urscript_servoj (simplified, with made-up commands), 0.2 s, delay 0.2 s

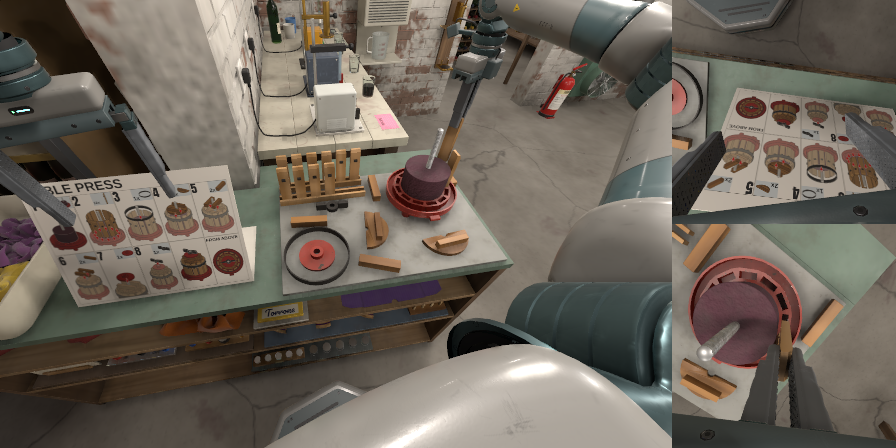R joints 120 68 -116 74 -80 95 -9, 581 -633 256, -1 0 -100, 22 -97 -1, 11. L joints 112 35 -88 111 -68 97 -103, 520 142 335, 0 0 -100, 0 100 0, 128. Torso joints 668. Base. Camera 125 -36 609, 58 -28 -76, -44 -90 0
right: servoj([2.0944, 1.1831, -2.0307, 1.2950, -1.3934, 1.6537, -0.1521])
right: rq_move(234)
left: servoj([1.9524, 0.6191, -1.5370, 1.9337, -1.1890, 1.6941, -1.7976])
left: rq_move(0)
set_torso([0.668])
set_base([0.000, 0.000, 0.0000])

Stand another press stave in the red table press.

right: servoj([2.0306, 1.2105, -2.0895, 1.3459, -1.3996, 1.5185, -0.1512])
right: rq_move(255)
left: servoj([1.9519, 0.6199, -1.5374, 1.9352, -1.1896, 1.6936, -1.7970])
set_base([0.000, 0.000, -0.0004])
